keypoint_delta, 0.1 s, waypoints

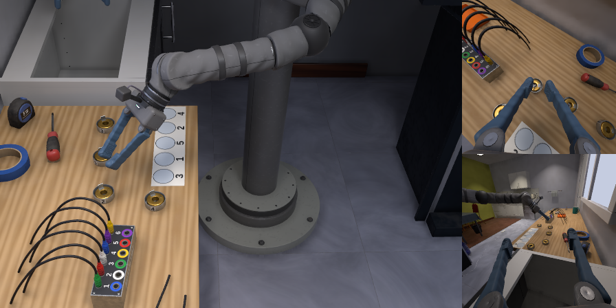R -396 760 1465, 39 7 -92, -91 -10 -40, 124. L -246 875 936, -59 72 -38, -54 1 84, 26. Camera 983, 2 67 74, 100 -4 0

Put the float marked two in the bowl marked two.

R500500500 L560464517478502537520502469
